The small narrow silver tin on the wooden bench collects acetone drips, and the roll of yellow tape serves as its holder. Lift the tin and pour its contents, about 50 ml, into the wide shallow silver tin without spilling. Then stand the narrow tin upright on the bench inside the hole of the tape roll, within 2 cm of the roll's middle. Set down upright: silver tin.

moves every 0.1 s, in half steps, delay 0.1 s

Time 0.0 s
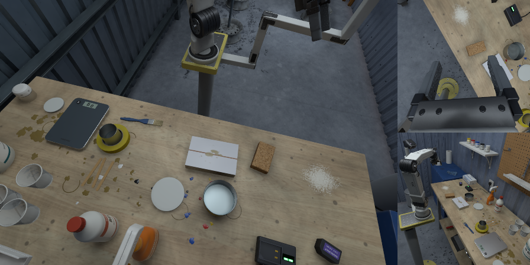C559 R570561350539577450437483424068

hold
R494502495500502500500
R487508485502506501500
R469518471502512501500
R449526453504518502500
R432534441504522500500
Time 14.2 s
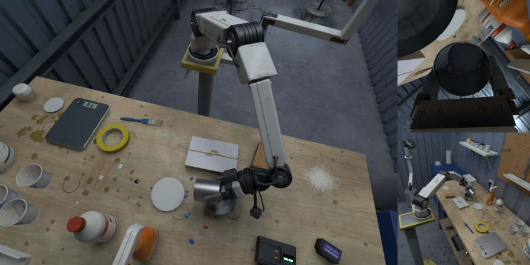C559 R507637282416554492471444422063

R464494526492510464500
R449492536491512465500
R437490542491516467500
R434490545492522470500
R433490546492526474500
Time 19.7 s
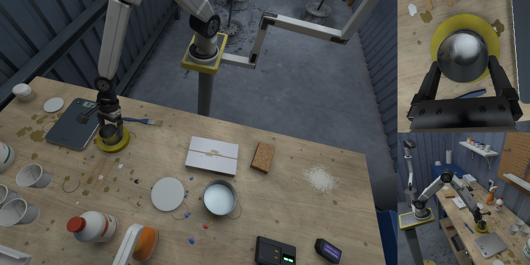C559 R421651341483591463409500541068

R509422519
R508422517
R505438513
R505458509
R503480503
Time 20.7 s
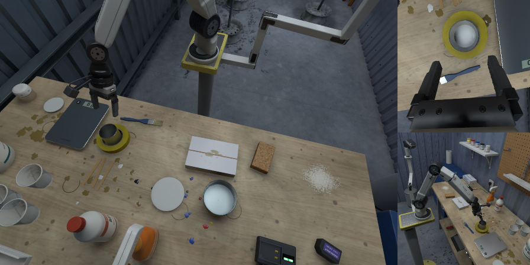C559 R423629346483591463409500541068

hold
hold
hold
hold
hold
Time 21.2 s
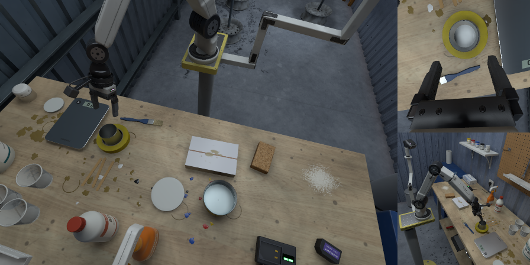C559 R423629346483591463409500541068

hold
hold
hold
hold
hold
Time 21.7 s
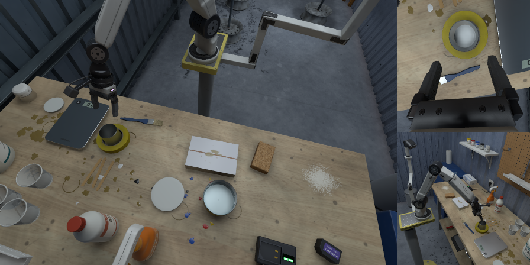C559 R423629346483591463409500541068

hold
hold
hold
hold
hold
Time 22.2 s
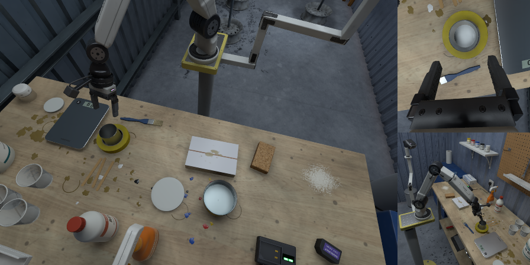C559 R423629346483591463409500541068

done
